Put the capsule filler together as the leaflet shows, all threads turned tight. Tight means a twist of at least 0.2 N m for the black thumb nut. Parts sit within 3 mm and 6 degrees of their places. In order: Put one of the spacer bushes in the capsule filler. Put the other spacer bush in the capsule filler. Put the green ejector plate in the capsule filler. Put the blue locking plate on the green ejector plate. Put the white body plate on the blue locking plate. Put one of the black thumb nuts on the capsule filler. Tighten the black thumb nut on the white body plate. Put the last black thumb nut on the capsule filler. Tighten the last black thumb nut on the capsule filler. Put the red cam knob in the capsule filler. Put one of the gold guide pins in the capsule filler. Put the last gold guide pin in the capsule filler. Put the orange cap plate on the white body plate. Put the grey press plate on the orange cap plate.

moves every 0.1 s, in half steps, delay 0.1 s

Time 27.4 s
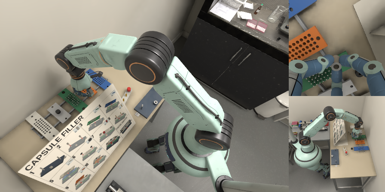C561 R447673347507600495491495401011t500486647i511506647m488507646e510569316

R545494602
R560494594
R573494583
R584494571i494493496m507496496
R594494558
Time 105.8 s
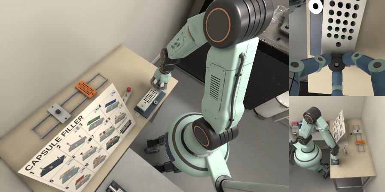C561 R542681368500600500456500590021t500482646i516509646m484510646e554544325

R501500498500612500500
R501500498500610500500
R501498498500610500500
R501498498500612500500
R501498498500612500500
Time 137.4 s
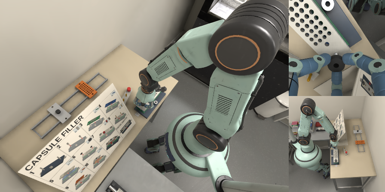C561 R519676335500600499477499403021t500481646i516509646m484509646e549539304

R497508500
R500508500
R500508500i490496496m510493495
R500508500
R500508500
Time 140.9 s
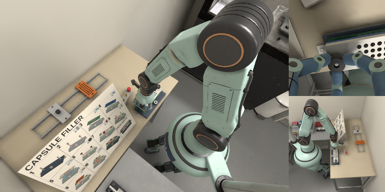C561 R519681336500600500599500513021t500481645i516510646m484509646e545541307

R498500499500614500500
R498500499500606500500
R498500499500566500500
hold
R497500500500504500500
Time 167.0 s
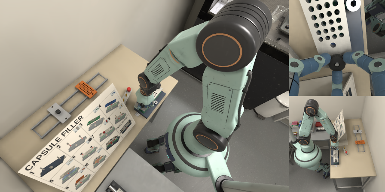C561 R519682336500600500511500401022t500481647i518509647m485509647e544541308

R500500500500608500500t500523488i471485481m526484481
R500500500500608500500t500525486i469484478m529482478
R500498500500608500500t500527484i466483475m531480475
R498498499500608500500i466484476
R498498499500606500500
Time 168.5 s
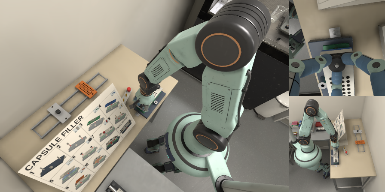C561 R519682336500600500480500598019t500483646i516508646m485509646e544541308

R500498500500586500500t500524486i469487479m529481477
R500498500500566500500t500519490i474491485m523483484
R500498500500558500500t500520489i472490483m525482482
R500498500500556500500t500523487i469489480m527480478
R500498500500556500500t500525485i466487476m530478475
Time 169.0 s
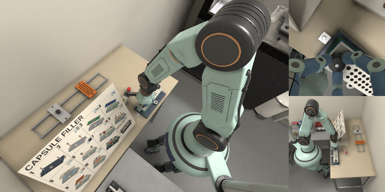C561 R519682336500600500548500588019t500483646i517508647m486510646e544541308

R500498500500556500500t500527484i465486475m530477474
R498498499500554500500
R497498500500554500500m528475474
R499498502500542500500i464487475m526473475
R499498502500526500500
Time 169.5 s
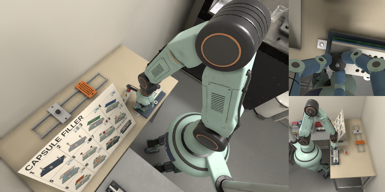C561 R519682336500600499584500554019t500483646i517506646m489513646e544541308

R499498502502520501500i463490474m525471474
R499498502500520500500
R499498502500520500500
R499498502500520500500i462491475m524470474
R499498502500520500500
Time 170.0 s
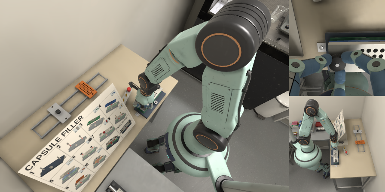C561 R519682335500600500593500538019t500483646i517506646m489513646e544541308

R499498502500520500500t501526484m524469474
R499498502500520500500
R499498502500520500500t501526484i462492475m524468473
R499498502500520500500
R499498502500520500500t501526484m523467473
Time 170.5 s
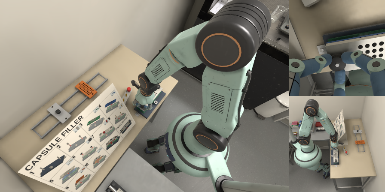C561 R519682335500600500598500522019t500483646i517507646m489513646e544541308

R499498502500520500500
R499498502500520500500
R500500500500498500500t501527484i462493475m522466473
Rt501527484
Rt501527484i463492476m522465473
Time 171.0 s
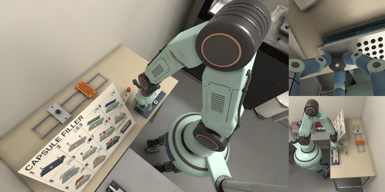C561 R519682335500600500599500515018t500483646i515510646m489512646e544541308

Rt501527484i465489476m522466473
Rt501527484
Rt501523487i470489480m524471475
Rt500510495i486495493m511487492
R500498500t500499500i500501500m499500500
R499496502t500497500i502502500m497501500
R499494502t500496500i503503500m495501500
R500482500500500500500t500494500i505503500m492501500
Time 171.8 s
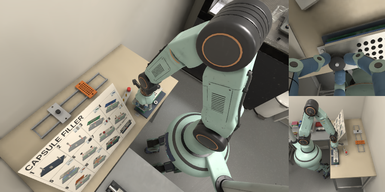C561 R519682336500600500599500515024t500480647i517512647m486514646e544541308

R499466502500494500500i505501500m491500500
R488462516498468499500m494500500
R478470533497438500500m497499500
R471486546497422500500
R469502549497418500500
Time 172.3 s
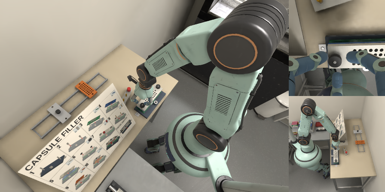C561 R516674340500600498589501545035t500474647i522513647m478513646e549539305

R469510546496416502500
R469510546496416502500
R470510548498416503500
R470510548496416505500
R469512549496416505500
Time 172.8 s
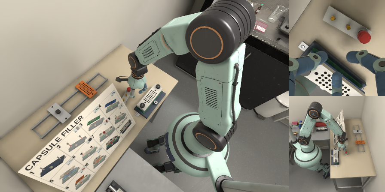C561 R507676353501600495531505595035t500474647i522513647m478513646e542544315

R467514552496418505500
R469518546498438503500
R477520535500464503500
R489514519500482503500
hold
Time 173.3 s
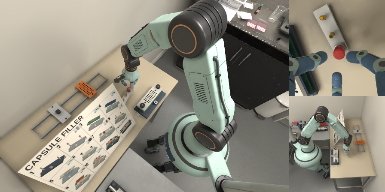C561 R500680365501600493477507597035t500474647i522513647m478513646e535552325

R500500500500500500500
hold
R498502499
R498510496
R496520492
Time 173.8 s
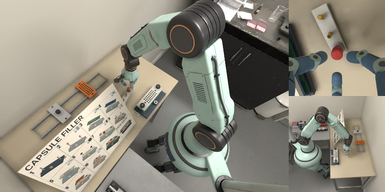C561 R500681365501600493476507597035t500474647i522513647m478513646e534553325

R495526494500498500500
R498528496
R500520497
hold
hold
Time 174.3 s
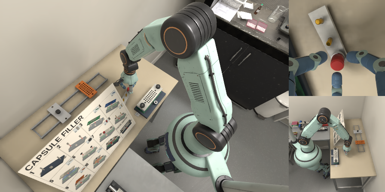C561 R499687364501600493475507596035t500474647i522513647m478513646e531556327

hold
Rt500505500i495497500m504498500
hold
Rt500505500i495497500m504498500
Rt500505500i495497500m504498500
Rt500505500i495497500m504498500
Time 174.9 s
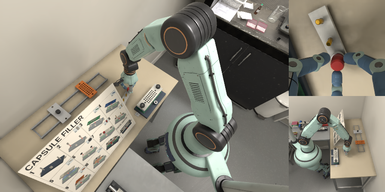C561 R499687364501600493475507596025t500480647i517510647m481511646e531556327

Rt500505500i495497500m504498500
Rt500505500i497498499m504497500
Rt500502499i496498498m502498499
Rt500505497i492495495m507496496
Rt500508495i488493493m511494494
R500498500
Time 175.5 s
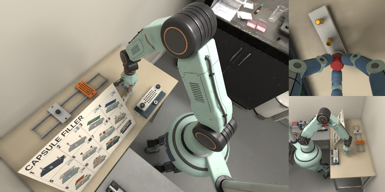C561 R499687364501600493475507596018t500484647i514508647m484509647e531556327

R500494500
R500486500
R500478500
R507468498500498500500
R521456491500492500500
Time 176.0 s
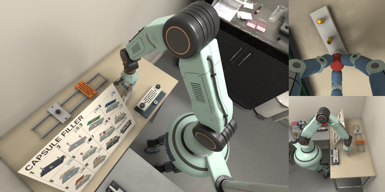C561 R499684364501600493475507596017t500485646i513508646m484509646e533554326

R543450482500484500500
R567446470500472500500
R583444461500462500500
R589444459501458498500
R592452458500456497500
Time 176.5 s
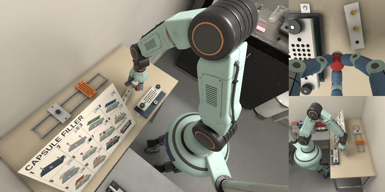C561 R515669356502600494452506588017t500485646i513508646m484509646e549540312

R596466456500456497500
R589494459500458497500
R571536467498462499500
R548562478498470499500
R523562489500482497500m511494494
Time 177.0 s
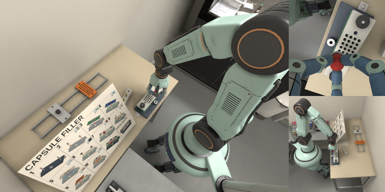C561 R536667347504600495425506566017t500485646i513508646m484509646e559536303

R508546496
R502524497
R501506498500500500500
hold
R499498502
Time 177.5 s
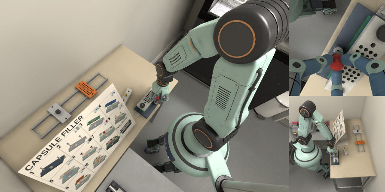C561 R540677345505600495420507559017t500484646i514508646m484509646e554539310

R499500502
R500502500502500501500
R501504498
R500504500503500500500
R500506500503500500500
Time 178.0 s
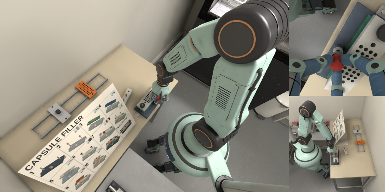C561 R540677345505600496420506559017t500484646i514508646m484509646e554539311

R498506499
hold
R502502501
R504502501
R503502500
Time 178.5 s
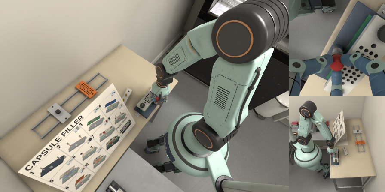C561 R539679345505600497420506559017t500484646i514508646m484509646e553539311

R500502497
R498502496
R498502499
R499502502
R498502503
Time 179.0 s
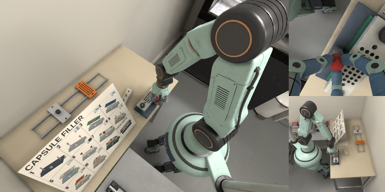C561 R539679345505600497420506559017t500484646i514508646m484509646e553539312

R499504502
R503508500i489495495
R503510500
R500508500
R500508500
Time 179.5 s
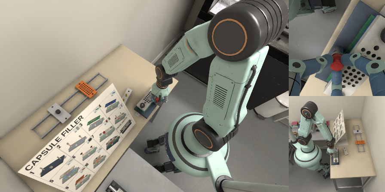C561 R540681345505600497420506559017t500484646i514508647m484509646e552540313

R500510500
R500510500
R500506500
R500502500m512495494
hold
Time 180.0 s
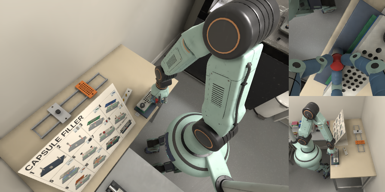C561 R540683345505600497420506560017t500485646i514508647m484509646e550541315

R500500500
hold
Rt500504498i493497497m507497497
Rt500501500i499499500m501499500
R500498500t500498500i501501500m499501500
R500496500t500496500i503502500m497502500
